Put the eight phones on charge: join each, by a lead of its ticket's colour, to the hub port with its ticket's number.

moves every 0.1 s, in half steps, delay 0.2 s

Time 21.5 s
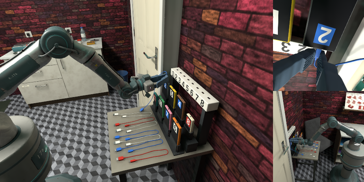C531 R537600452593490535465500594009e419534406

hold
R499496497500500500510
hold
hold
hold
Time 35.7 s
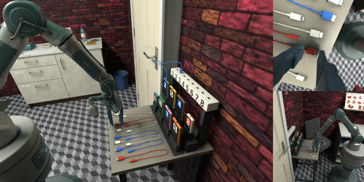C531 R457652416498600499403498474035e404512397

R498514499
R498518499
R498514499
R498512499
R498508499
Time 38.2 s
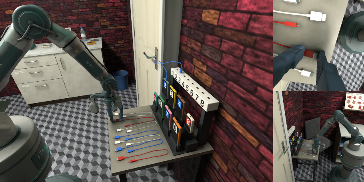C531 R456655426497600500401497487035e405515403

R548484538499508504500
R548502538499508506500
R537506530500506504500
R517502516
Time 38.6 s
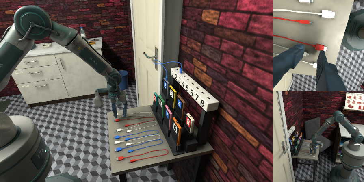C531 R463651431495600499400495491035e406516404

R506498505502502498500
hold
hold
R498498500500500500500
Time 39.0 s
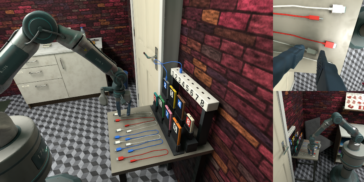C531 R466652434494600500400494494035e409520406

R498502500500500500497
R498512500500498500500
R498518498
R500518498500498500500
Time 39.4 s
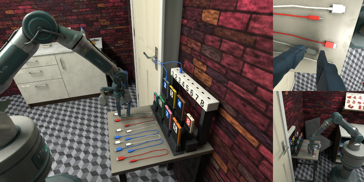C531 R466652434494600500400494494032e409520406

R500514500
R498510500
R498508500
hold
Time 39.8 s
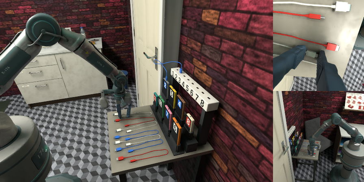C531 R467656434494600500400494493032e410522407

R498506498500500502492
hold
hold
hold
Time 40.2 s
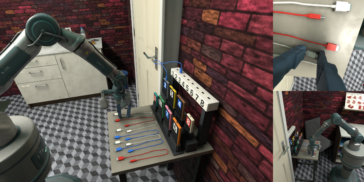C531 R467656434495600500400495493027e411523407

R493496493500496500500
R485480485500488500500
R471472469500482500500
R456476450500478500500
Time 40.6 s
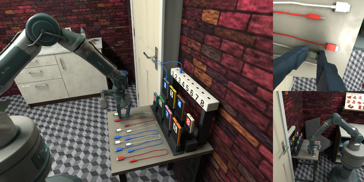C531 R466656433494600499401494491027e410522407

R451494450500482500500
R463506468500488500500
R479508491500494502500
hold
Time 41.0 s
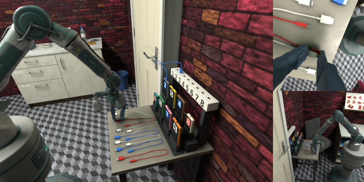C531 R458653425495600499403495477027e406515402

R498498500500498500505
R498498499
hold
R498498499
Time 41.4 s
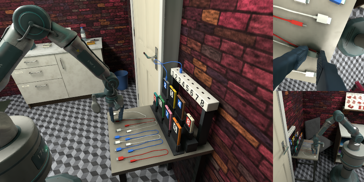C531 R457654425494600499403494476028e406515402

R500490500500508500500
R506476502500518500500
R511472505498542500500
R513480505498570500500
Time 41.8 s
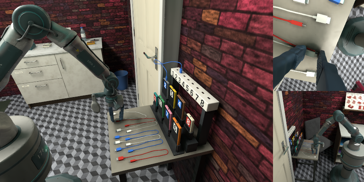C531 R457653425495600499402494479032e405515402

R513494506498592498500
R514498506500598498500
R516498507500600498500
R515498507499600498500
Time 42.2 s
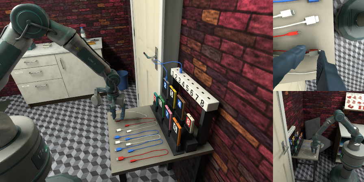C531 R460651426495600501407495536032e405514402

R516498507499600498490
R514498507499598498500
R513498506500590497500
R511498504501576498500
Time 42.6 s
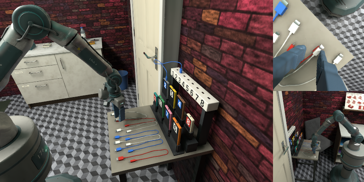C531 R463650428497600502444496583032e406515402

R507498503501554498500
hold
hold
R498498498500500500500
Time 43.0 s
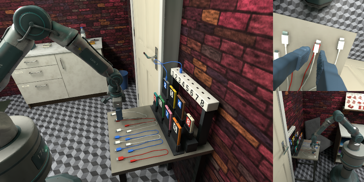C531 R466651429500600503489497599022e406516402

hold
hold
R498506498502502500500
R496516498504504500500
R496524498
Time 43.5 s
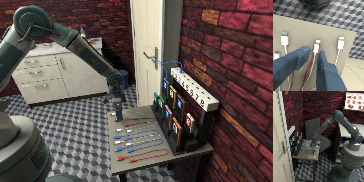C531 R466651429499600503489497599022e406516402

R498522498
R500518500
R500514500
hold
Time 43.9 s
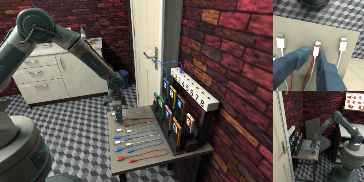C531 R465655429499600505490495599022e409518402

R498506500
R498506500500500500479
hold
hold
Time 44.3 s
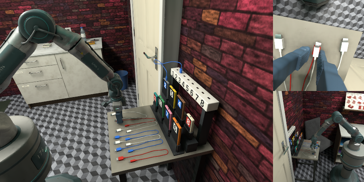C531 R465656429500600505490495599022e409519403

hold
hold
hold
hold
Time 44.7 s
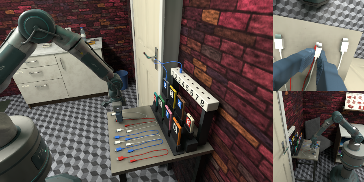C531 R465656429500600505491495599011e409519403

hold
R512480497500496500500
R529456495500486500500
R543446491498454498500
R544456488496420497500
R544468490497400497500
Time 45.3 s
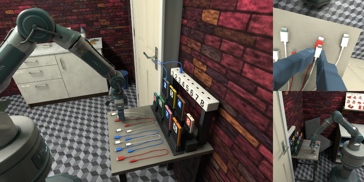C531 R469651428499600505484495599010e408518402

R541470491497396497500
R540466490498396496500
R542456487497400492500
R551438485503430463500
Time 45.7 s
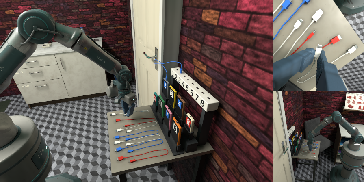C531 R478645426499600502425498567010e410518400

R556420482513464433500
R549406483522486414500
R540404482525494409500
R535406484526498408500
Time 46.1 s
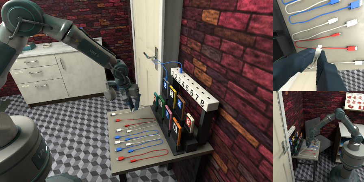C531 R489632423527596509408523531010e404511396

R533404485526500408500
R537404490527502410500
R547406494534506411500
R554420503545506419500
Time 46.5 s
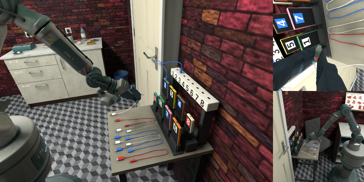C531 R496614421577559524436568537010e391500389

R555438508550506432500
R553458511552504453500
R549474509551502480500
R547486509551500502500
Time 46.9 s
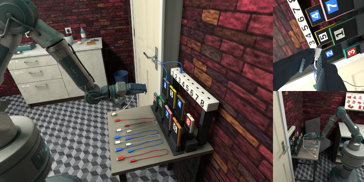C531 R507600421595507529476576560010e402508391

R547490509556500514500
R545494510557500518500
R547496511559498518500
R545496510556498516500
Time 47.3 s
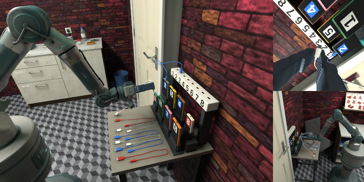C531 R517597424596497529476549584010e409515392

R546496509550498516500
R543496509541500513500
R545494509531500510500
R544494511519500506500
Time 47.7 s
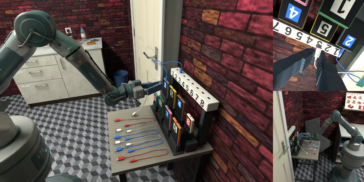C531 R527597426596498529471512595010e413519393

R546494509
R545496509
R543498509500500500500
R533498507
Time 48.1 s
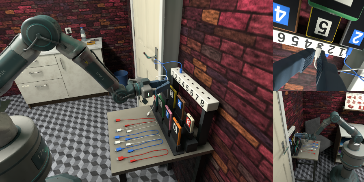C531 R536597428596498529471499596010e416523394

hold
hold
hold
R498496500
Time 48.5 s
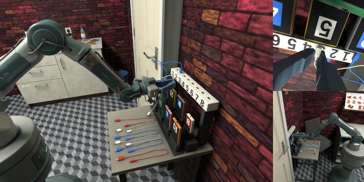C531 R542597429596498529471499596010e418527394

hold
hold
hold
hold
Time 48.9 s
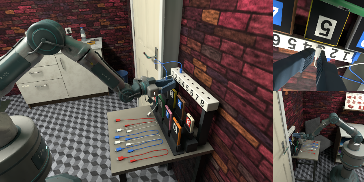C531 R542597429596498529471499596010e418527394

hold
hold
R500498500500500498500
R500498500503500497500
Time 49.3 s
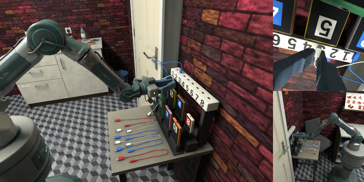C531 R542597429596498529471499596010e418527394

R500500500503500497500
R498500500
R498502500
R498504500
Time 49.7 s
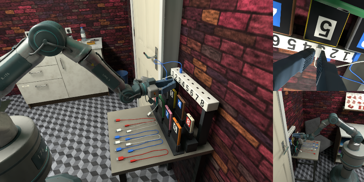C531 R542597429596496529471498596010e419528394

R498508500
R498510500
R498516500
R498522500
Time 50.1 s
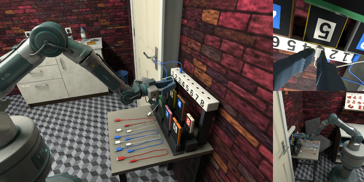C531 R542598429596496529471498596010e419529394

R498526500
R498530500
hold
hold
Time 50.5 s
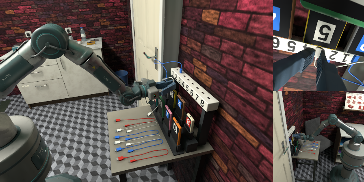C531 R542599429596494529471499596010e421531395

R496516499499500504500
R496508499
R496504499
R496502499
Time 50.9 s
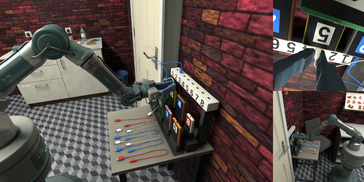C531 R542599429595494529471499596010e421531395

hold
hold
R496498499
R498496500500500502510
hold
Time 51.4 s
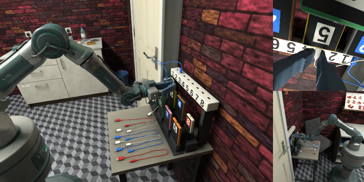C531 R542600429596495529471499596010e420530395

hold
hold
R492496498
R469496492
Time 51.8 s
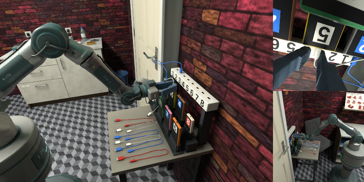C531 R542600429596496529471499596021e420530395

R440494485
R408492473
R386494467500500500503
R374508475499500504500
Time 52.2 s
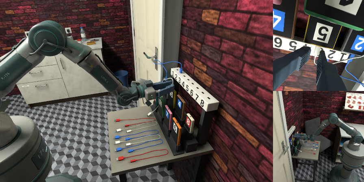C531 R535599427596496529471499596021e416524394

R373528495497502512500
R391558531493504527500
R411580561488508540500
R427590575487508548500
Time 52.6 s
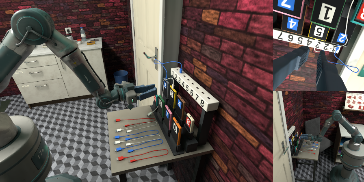C531 R514601423596500529471499596024e410517393

R434586573487508546500
R448568556489506539500
R461550541492504529500
R479524520
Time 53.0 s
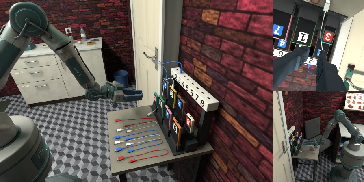C531 R498618436593529522477499597024e402513405

R491508506499500506500
R498498498
hold
hold
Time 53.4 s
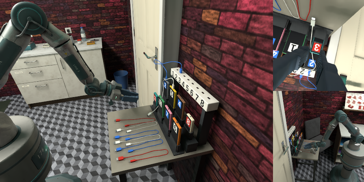C531 R493625442589542519479500598024e400513409

hold
hold
R500496498
hold
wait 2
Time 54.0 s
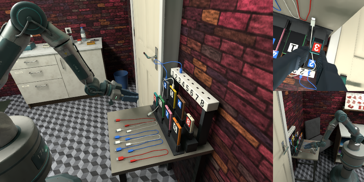C531 R493625442589542520479500598024e399512409

R512514490489500514500
R526532483479498530500
R536544477480492545500
R535548478485488550500
